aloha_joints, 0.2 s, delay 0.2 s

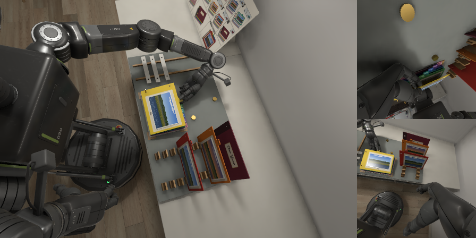R joints 131 64 -72 131 127 -102 84, 251 -189 1104, -43 22 -88, 90 -1 -44, 96, tips 15 -12 123, 23 106 124, 6 106 125, -10 40 66, -22 39 60. L joints 76 34 -72 46 127 -114 67, 479 191 867, -66 -73 14, 12 8 99, 2, tips 14 -37 124, 23 -53 125, 7 -54 126, -10 -43 56, -22 -42 51. Torso joints 214. Base. Camera 426 -155 1592, 6 33 -94, 99 8 9
[1.321, 0.588, -1.252, 0.802, 2.208, -1.984, 1.178, 0.02, 0.014, -0.037, 0.124, 0.023, -0.053, 0.125, 0.007, -0.054, 0.126, -0.010, -0.043, 0.056, -0.022, -0.042, 0.051, 2.292, 1.118, -1.259, 2.278, 2.214, -1.773, 1.461, 1.00, 0.015, -0.012, 0.123, 0.023, 0.106, 0.124, 0.006, 0.106, 0.125, -0.010, 0.040, 0.066, -0.022, 0.039, 0.060, 0.214, 0.000, 0.000, 0.000]

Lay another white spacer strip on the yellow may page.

[1.361, 0.671, -1.269, 1.013, 2.103, -1.862, 1.258, 0.14, 0.015, -0.033, 0.124, 0.023, -0.060, 0.125, 0.007, -0.061, 0.126, -0.010, -0.040, 0.062, -0.022, -0.040, 0.054, 2.292, 1.118, -1.258, 2.278, 2.214, -1.773, 1.461, 1.00, 0.015, -0.012, 0.123, 0.023, 0.106, 0.124, 0.005, 0.106, 0.125, -0.010, 0.040, 0.067, -0.021, 0.038, 0.060, 0.214, 0.000, 0.000, 0.000]
